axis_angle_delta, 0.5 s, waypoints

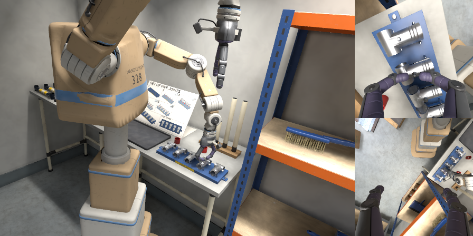R 364 -189 541, 0 0 -100, 0 100 0, 126, tips 0 -74 146, 0 74 147. L 412 136 50, 0 0 -100, -77 -63 0, 19, tips 0 18 130, 0 -17 130. Base. Camera 288 -831 670, -4 92 -39, 99 8 10

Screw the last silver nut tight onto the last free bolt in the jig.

right position: 0.0 0.0 0.0; rotation: -0.67 0.74 -0.07 0.1
left position: -0.1 0.1 5.1; gripper: 1.9; thumb: 0.0 0.0 0.0; index: 0.0 0.0 0.0
base: 0.0 0.0 0.0
